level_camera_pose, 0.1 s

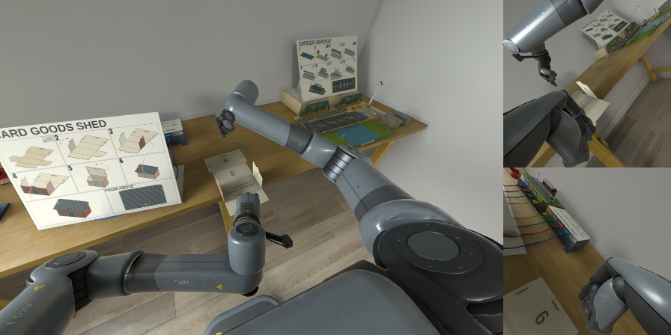R -109 407 589, -2 100 4, -69 -4 72, 0, tips 23 44 81, 24 49 124, 6 44 75, -13 40 66. L 1 496 277, -1 95 30, 5 30 -95, 0, tips 24 -44 81, 23 -47 124, 6 -44 75, -13 -40 67. Base. Head -21 46. Camera 520, 0 72 69, 100 0 0
R473602397498600504431496572000t500500500i500500500m500500500r500500500 L500624319499595530505530405000t500500500i500500500m500500500r500500500 B500500500 E500500

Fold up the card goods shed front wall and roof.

R473602397498600504431496572021t495468539i504542503m500501500r500499500 Lt500500499 E501500
